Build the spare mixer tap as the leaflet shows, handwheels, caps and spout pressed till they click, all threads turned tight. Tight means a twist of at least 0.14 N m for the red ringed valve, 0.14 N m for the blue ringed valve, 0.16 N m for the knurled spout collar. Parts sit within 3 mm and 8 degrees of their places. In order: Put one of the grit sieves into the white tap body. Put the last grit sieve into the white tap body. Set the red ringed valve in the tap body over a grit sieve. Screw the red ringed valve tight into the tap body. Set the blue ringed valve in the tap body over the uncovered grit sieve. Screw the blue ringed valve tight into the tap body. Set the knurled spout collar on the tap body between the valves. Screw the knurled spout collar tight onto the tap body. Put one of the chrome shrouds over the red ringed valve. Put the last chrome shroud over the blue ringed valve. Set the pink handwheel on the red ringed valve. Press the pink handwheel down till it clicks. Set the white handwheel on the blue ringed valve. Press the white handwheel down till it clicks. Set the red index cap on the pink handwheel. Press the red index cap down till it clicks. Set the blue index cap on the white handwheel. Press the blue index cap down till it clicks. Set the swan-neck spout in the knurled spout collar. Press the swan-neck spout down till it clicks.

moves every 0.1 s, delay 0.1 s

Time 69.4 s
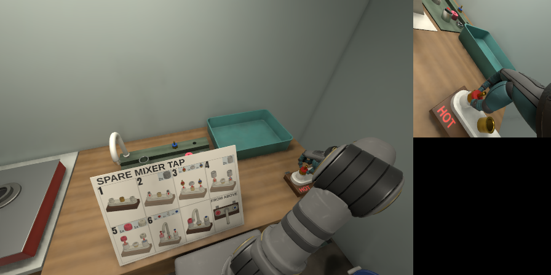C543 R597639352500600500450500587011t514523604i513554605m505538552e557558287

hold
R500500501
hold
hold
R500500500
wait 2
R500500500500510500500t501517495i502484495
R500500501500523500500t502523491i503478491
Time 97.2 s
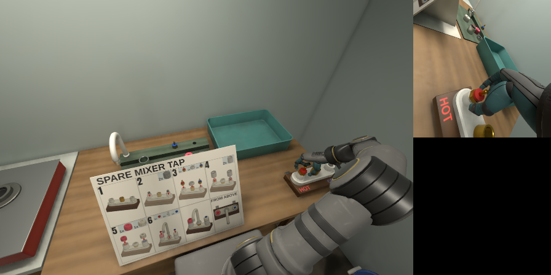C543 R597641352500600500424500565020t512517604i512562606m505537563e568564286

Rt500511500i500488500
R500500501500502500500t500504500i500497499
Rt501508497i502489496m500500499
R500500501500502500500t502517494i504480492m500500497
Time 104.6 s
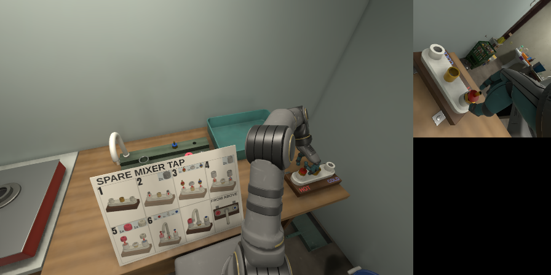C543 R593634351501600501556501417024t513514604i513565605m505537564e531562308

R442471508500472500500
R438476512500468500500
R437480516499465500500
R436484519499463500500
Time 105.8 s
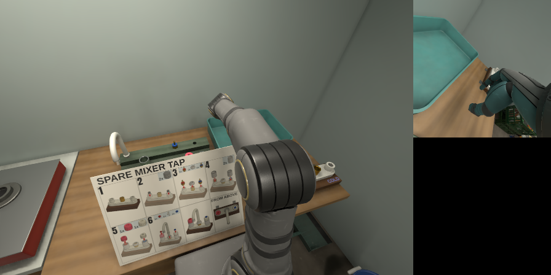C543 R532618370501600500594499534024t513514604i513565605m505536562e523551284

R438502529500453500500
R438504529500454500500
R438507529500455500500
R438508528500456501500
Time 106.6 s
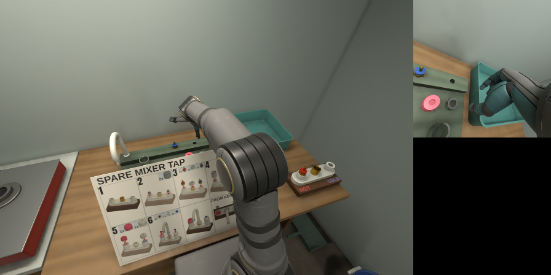C543 R490622388501600500518500598024t513514604i513565605m505536562e516555294

R443524524501466501500
R445528522500469501500
R453532518500475501500
R464533514500480501500
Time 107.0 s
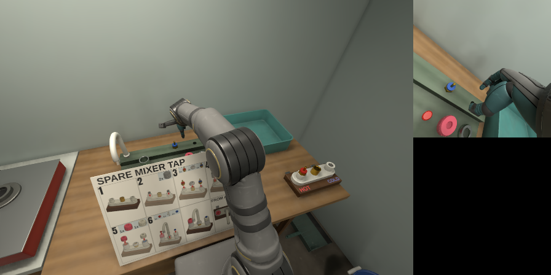C543 R470630396501600501478500598024t513514604i513565605m505536562e512563305

R477529509500487501500
R488522505501491501500
R496513503
hold
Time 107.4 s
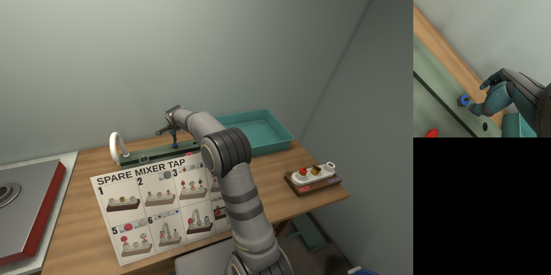C543 R462639399501600501463499593024t513514604i513565605m505536562e511568311

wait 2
R501500500
hold
R500502500499500500500
R500508500
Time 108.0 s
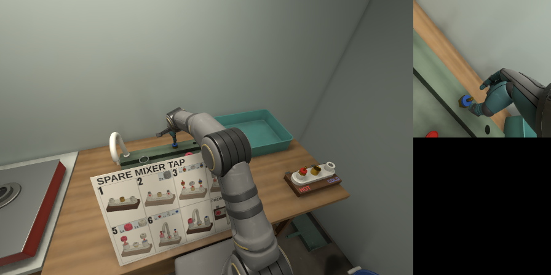C543 R462641399501600502462499593024t513514604i513565605m505536562e511568311

R500516500498500501500
R501523499
R501525499
R501520500
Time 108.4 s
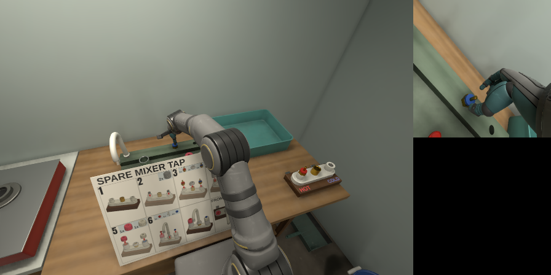C543 R462646399500600500462500593024t513514604i513565605m505536562e510570313

R501514500
hold
hold
hold
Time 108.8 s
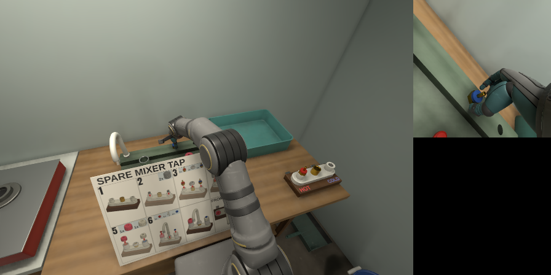C543 R462651399500600500462500593024t513514604i513565605m505536562e510571314

Rt500504500i500496500
Ri500495500
Rt500504500i500495500
Rt500504500i500495500
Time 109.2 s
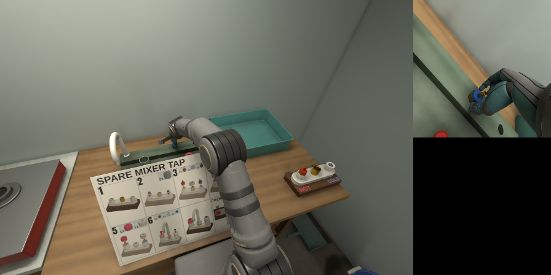C543 R462651399500600500462500593018t513517604i513560605m505536562e510571314

Ri500495500
Rt500503500i500495500
Rt500503500i500495500
Rt500503500i500499500
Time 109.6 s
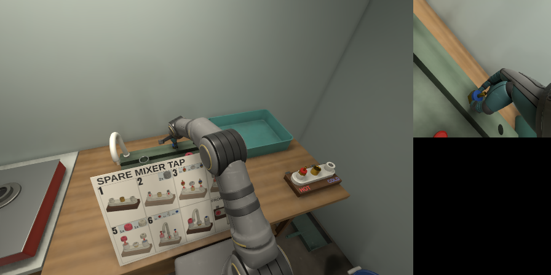C543 R462651399500600500462500593013t513520604i513556606m505536562e510571314

Ri501495499
Rt500505499i501493498m500500498
Rt500507499i501491498m500500497
Rt501508499i501491498
Rt501509498i501490497m500500497
Rt501511498i502489497
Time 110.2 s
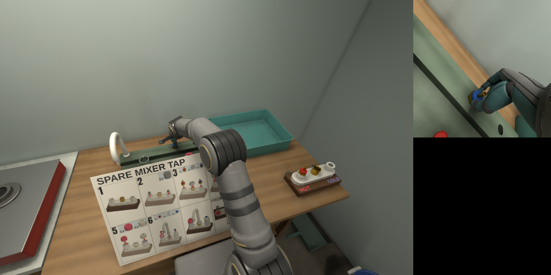C543 R462651399500600500462500593011t513521604i513554605m505537560e510571314

Rt501512497i502487496m500500497
Rt501513497
Rt501514496i502485495m500500497
hold
Rt501515496i502484495m500500498
R502500499
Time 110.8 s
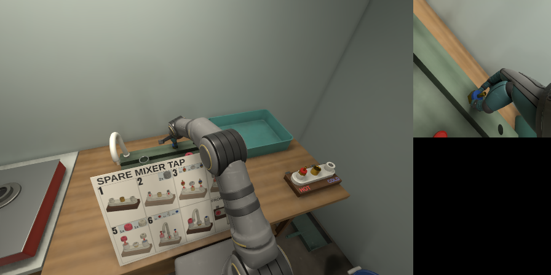C543 R462651399500600500462500593010t513522604i513554605m506537555e510571314

hold
Rm500501499
hold
hold
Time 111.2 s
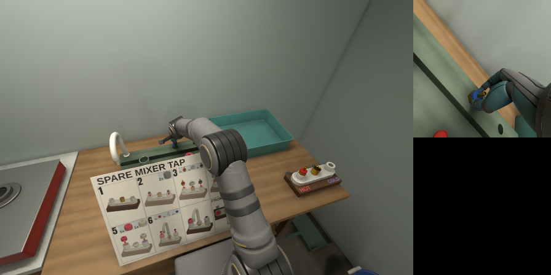C543 R462651399500600500462500593010t513523604i513554606m506538553e510571313

R501495500
R501490500
R501482500500499500500
R503475499
R506467496500497500500
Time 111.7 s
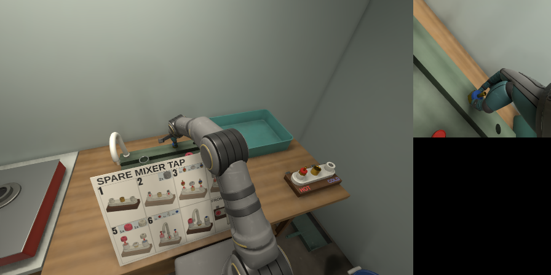C543 R462647399500600500462500592011t513523604i513554606m506538553e511569312

R511461494500496500500
R517459490500495500500
R523459487499494500500
R528462484499493500500
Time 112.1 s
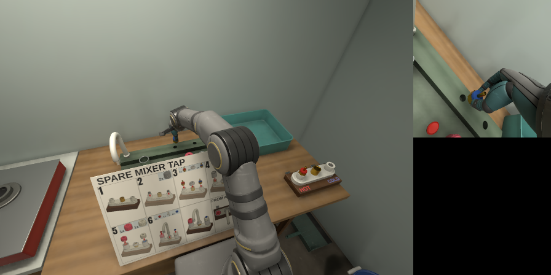C543 R466635396500600500458500591011t513523604i513554606m506538553e517563308

R532465482500492500500
R533471482500492500500
R531476483500493500500
R525484487499495500500
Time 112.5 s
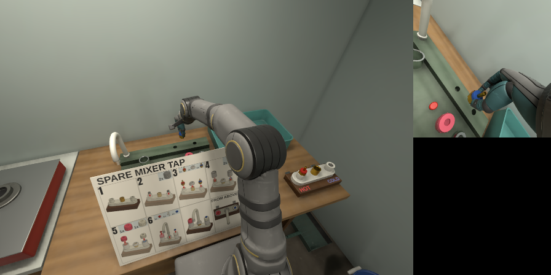C543 R476624390500600500450500587011t513523604i513554606m506538553e525557300

R518490491
R510495495499498500500
hold
hold
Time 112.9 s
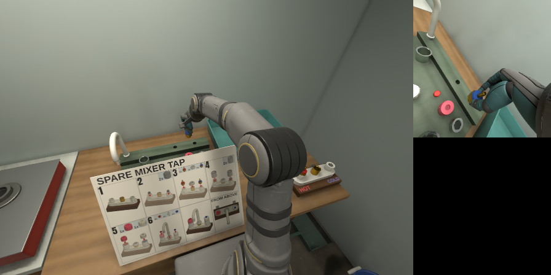C543 R482620387500600499447500585011t513523604i513554606m506538553e527555297

R501499501
hold
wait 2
B500499500
B497493500
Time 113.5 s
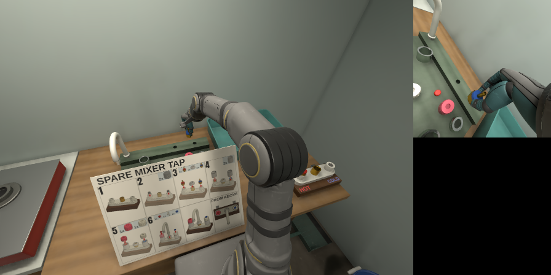C543 R482620387500600499446501584011t513523604i513554606m506538553e528555297

B493482500
B488469500
B484457500
B480448500
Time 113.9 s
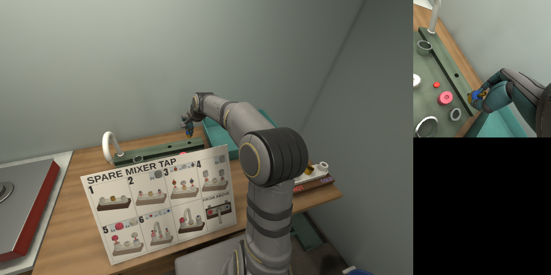C543 R482620387500600499446501584011t513523604i513554606m506538553e528555297

B478443500
B477441500
B478442500
B480446501
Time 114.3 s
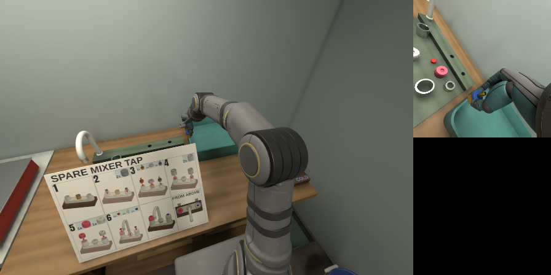C543 R482620387500600499446501584011t513523604i513554606m506538553e527555297

B483454501
B486464500
B490476500
B496489500
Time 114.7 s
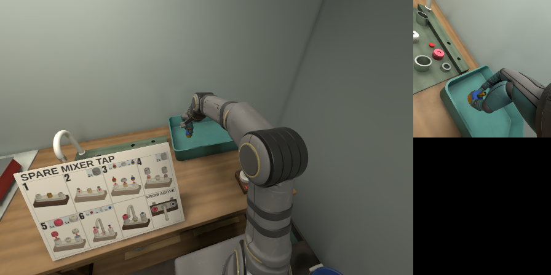C543 R482620387499600499446500584011t513523604i513554606m506538553e527555297

hold
R498501501500500499500
hold
R501499500
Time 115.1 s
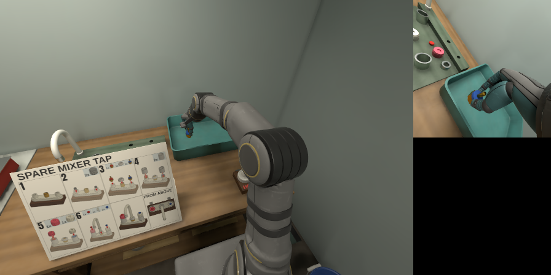C543 R482620387500600499446501584011t513523604i513554606m506538553e528555297

hold
hold
hold
R505499495500499500500
R510497487500496500500
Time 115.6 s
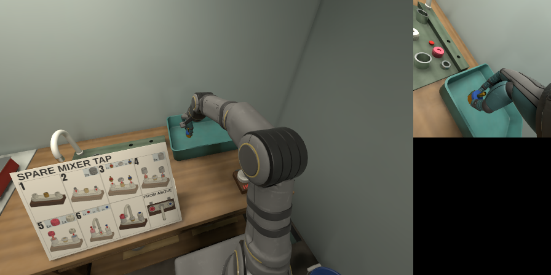C543 R482620387500600499446501584011t513523604i513554606m506538553e528555296

R521495475500492500500
R532493464500487500500
R543492458500482500500
R551493458499478500500
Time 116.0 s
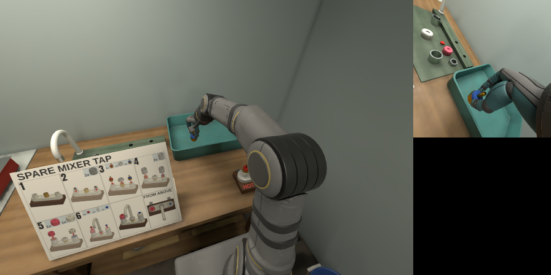C543 R491618377500600500436501577011t513523604i513554606m506538553e530551286

R557494463499474500500
R562496470499471500500
R566498478500469501500
R569501485500468501500
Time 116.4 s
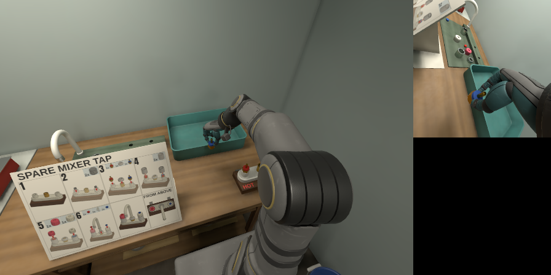C543 R511617366501600500415501553011t513523604i513554606m506538553e531550279

R570504491500468501500
R571507495499467500500
R571509498499467500500
R571511500499468500500
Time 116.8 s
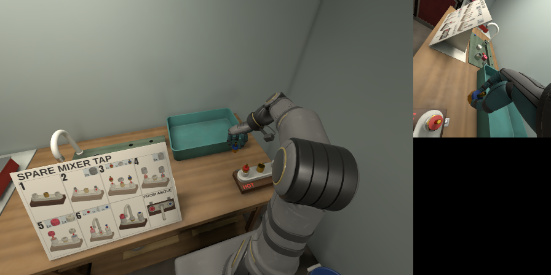C543 R534619363500600500402500518011t513523604i513554606m506538553e540553289

R570514502499469500500
R569517504499471499500
R567520505500473499500
R564523505500476499500
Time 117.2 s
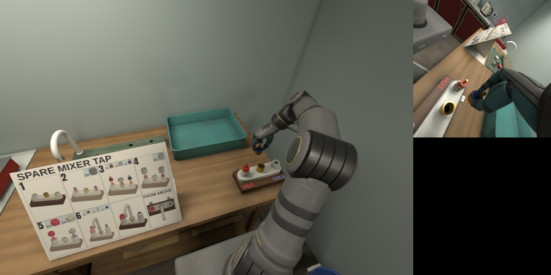C543 R557624364500600500401500484011t513523604i513554606m506538553e553563301

R556525504500481500500
R544526504500485500500
R529523503500490499500
R516518502500494499500
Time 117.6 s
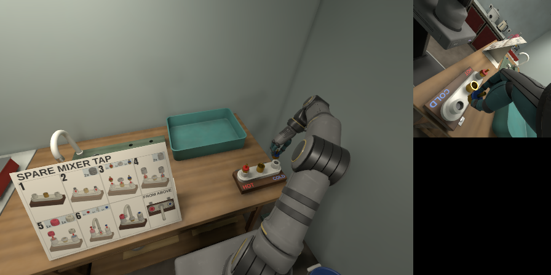C543 R573632365499600500406499465011t513523604i513554606m506538553e561574309

R507510501
hold
hold
hold
hold
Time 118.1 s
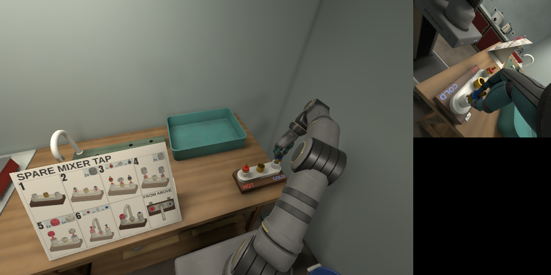C543 R575635365500600500407500463011t513523604i513554606m506538553e562576310

hold
R499500500
hold
R499499501
R499499501
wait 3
R499501499
R498503498
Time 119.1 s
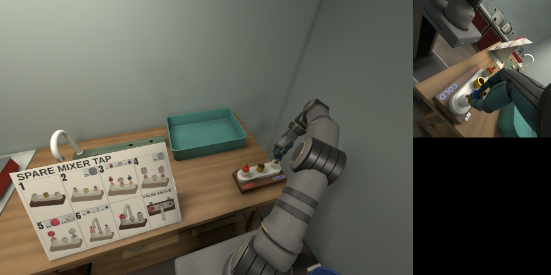C543 R575635366500600500407500463011t513523604i513554606m506538553e562576310

R498505498
R498506499
R499506500
R500506500
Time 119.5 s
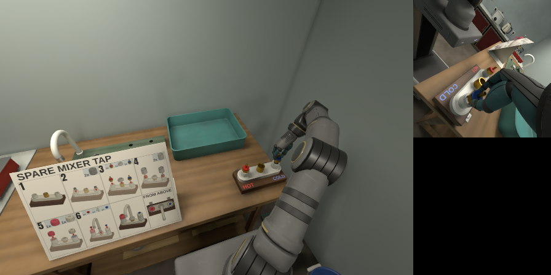C543 R574636365500600500407500463011t513523604i513554606m506538553e562576310

R500506500
R500506500
hold
hold
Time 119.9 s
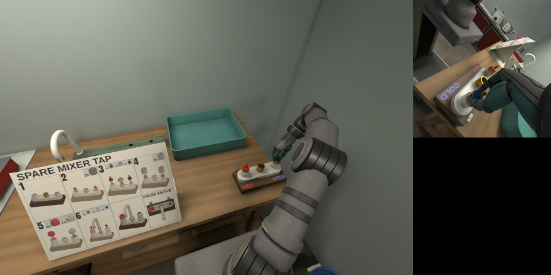C543 R575639365500600500407500463011t513522604i513554606m506538553e562576310

R500500500
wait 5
R499500500500510500500t500518494i503482493
R499500500500522500500t501524491i504476490
R499500500500539500500t502525490i505475489
R500500501500551500500t503527490i504475489m500500499
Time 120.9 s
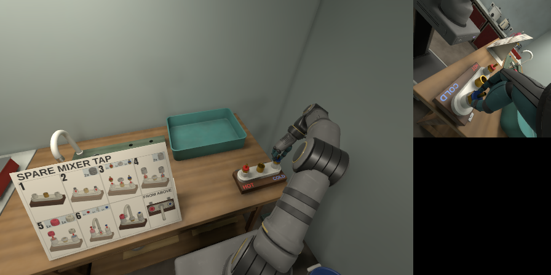C543 R574638365500600500403500476010t511522604i514553605m506538553e562573307

R500500500500561500500t505526490
R500500501500566500500
R500500501500568500500
R500500500500568500500
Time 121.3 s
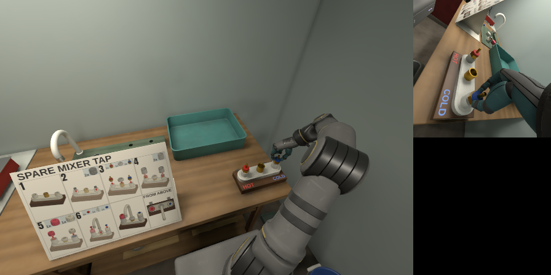C543 R574639365500600499410500544010t511522604i513553605m506538552e557561296

R500500500500568500500
R500500499500568500500
R500500499500567500500
R500501498500565500500t506526490
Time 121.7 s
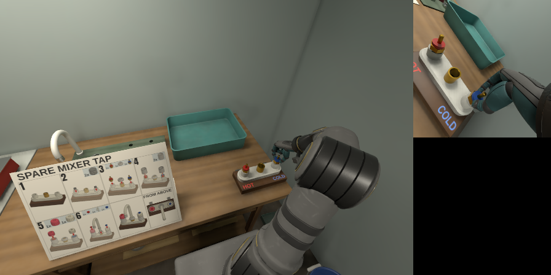C543 R574638365499600499469500595010t510523604i513553605m506538552e544553285

R500501499500555499500
R500501499500544499500
R499501500500536499500
R499501500500532500500
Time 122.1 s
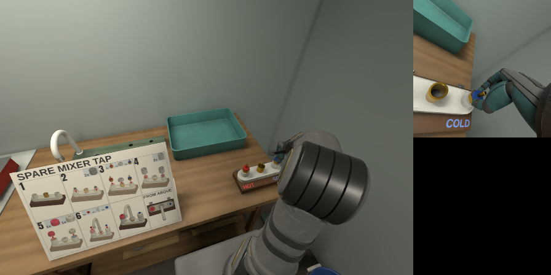C543 R575639365499600500531500595009t512524604i513555606m506538552e536550281

R498501500500531500500e485500504
R498501500499533500500
R498501500499540500500e480502514
R499500500499547499500t506523491
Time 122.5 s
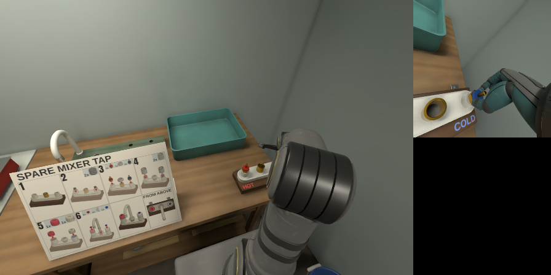C543 R574639365498600501563501577009t512525604i513555606m506538552e532550283

R500500500499554498500
R500500500498561498500
R499500500498566498500
R498500501498568499500
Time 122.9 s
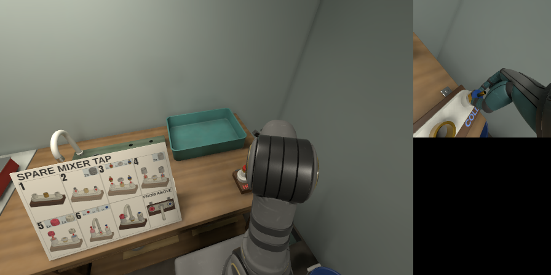C543 R575639365499600502597501525009t515524604i513555606m506538552e524554294

R498500501499568499500t501524491
R499500501499568500500
R499500501499568500500
R499500501499567500500
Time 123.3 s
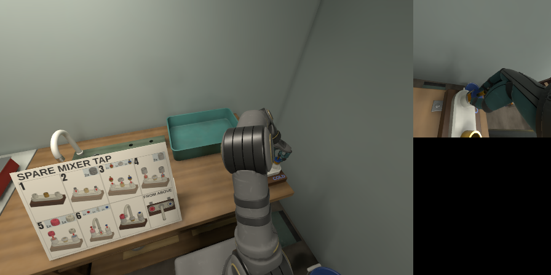C543 R575639365501600501585500448009t516524604i513554606m506538552e520566312

R499501501500566500500
R499501500500564500500
R499500500500557501500t500524491
R499500500500546501500
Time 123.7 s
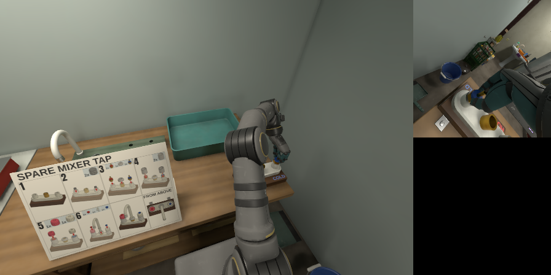C543 R575639365501600500525500403009t515524604i513554606m506538552e528579323

R499500500500530501500
R499500500500516501500
hold
hold
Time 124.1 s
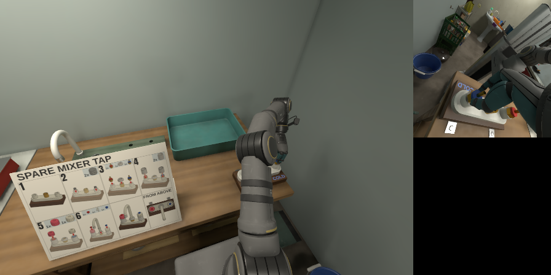C543 R574639365501600500490500400010t515523604i513554606m506538552e533583326

hold
R500499500500500500500
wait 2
Rt499525490
hold
R499500500t499513496i502486495
R499500500500498500500t501500500i500499500
Rt500499500i500501500
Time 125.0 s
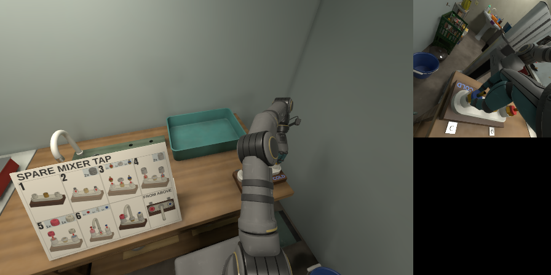C543 R575639365500600499490500401011t515522604i513554606m506538552e534583326

R499500500500498500500t500499500i500502500
R500501500500498500500t499499500i500502500
Rt500498500i500502500
R500500500500493500500t499492500i500509500m500499504
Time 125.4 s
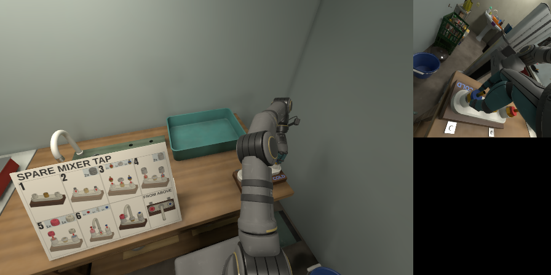C543 R574639365500600499492499400014t515520605i513557606m506538552e533582325

R500500500500483500500t498491500m500499505
R500500500501468500500t498495500m500500505
R500500500501453500500m500500505
R500500500500442499500t499501500m500500505
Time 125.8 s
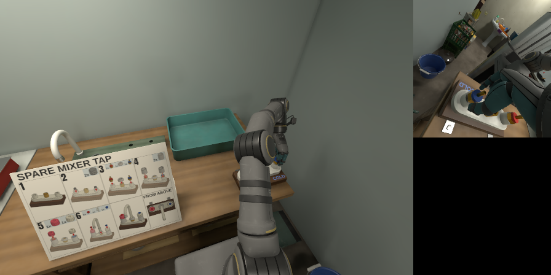C543 R575639365500600500515500401025t513513605i513565606m506537557e528578323

R500500500500435499500
R499500500500432499500i500499500
R499500500500430500500
R499500500500430500500
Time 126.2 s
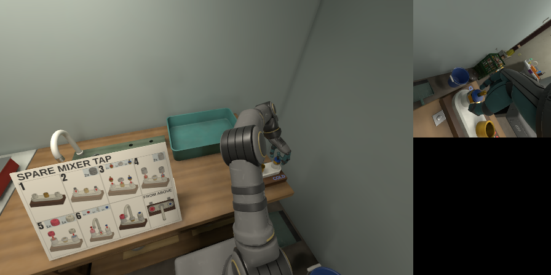C543 R575639365500600501578500437024t513514605i513565606m506537562e519565310

R500500501500430500500
R500501501500431499500
R499501501500431499500
R498501500500435500500
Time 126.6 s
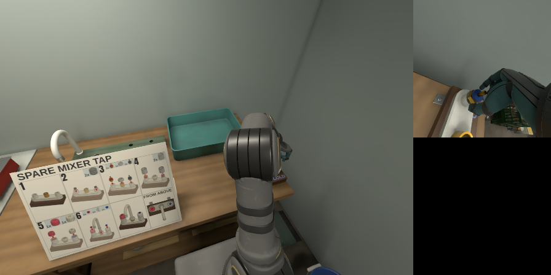C543 R575639365500600500599500513024t513514605i513564606m506537562e523554293

R498501500500444500500
R499501501500452501500
R499501502501458500500m499500501
R500501502501462500500
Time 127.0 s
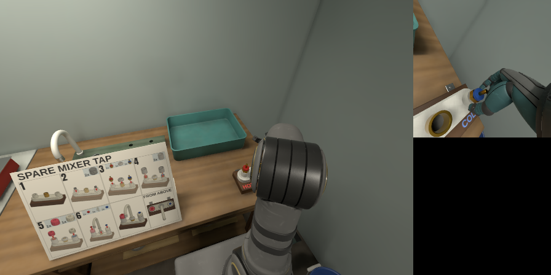C543 R574640365499600499571501571024t513514605i513564606m506537561e531551284

R500500502501466499500e518499492
R500501502500467499500m500500502
R500501502500467500500m500500503
R499501503500464500500e520503502
